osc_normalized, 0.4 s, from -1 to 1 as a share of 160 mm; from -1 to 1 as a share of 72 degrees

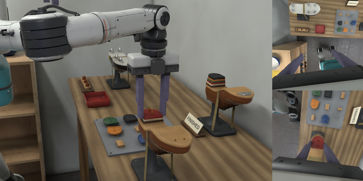R 449 -440 173, 1 0 -100, 98 -18 1, 54. L 336 161 430, 0 0 -100, 0 -100 0, 128. Camera 29 -1131 531, 44 83 -34, 88 -47 2

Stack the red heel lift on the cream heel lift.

[0.000, 0.000, 0.000, 0.000, 0.000, 0.000, -0.07, 0.000, 0.000, 0.000, 0.000, 0.000, 0.000, -1.00]
